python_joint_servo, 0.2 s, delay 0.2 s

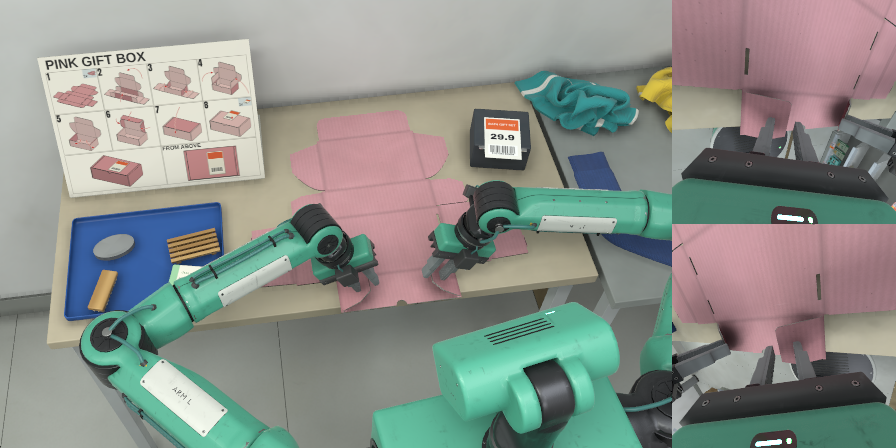R joints 85 43 -85 119 -88 69 -99, 498 -72 49, 4 42 -91, -9 -90 -42, 28. L joints 85 41 -85 114 97 -71 65, 511 67 48, -4 -42 -91, -9 -90 42, 28. Torso joints 466. Base. Camera -208 282 1286, 57 -13 -81, -24 -97 -1
right.servo_j([1.484, 0.758, -1.484, 2.076, -1.544, 1.198, -1.736])
right.gripper.move(0.028)
left.servo_j([1.480, 0.720, -1.477, 1.984, 1.693, -1.232, 1.140])
left.gripper.move(0.028)
torso.move(0.466)
base.move(0.000, 0.000, 0.000)

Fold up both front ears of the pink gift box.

right.servo_j([1.461, 0.740, -1.505, 2.070, -1.587, 1.173, -1.725])
right.gripper.move(0.025)
left.servo_j([1.455, 0.706, -1.496, 1.982, 1.654, -1.198, 1.145])
left.gripper.move(0.025)
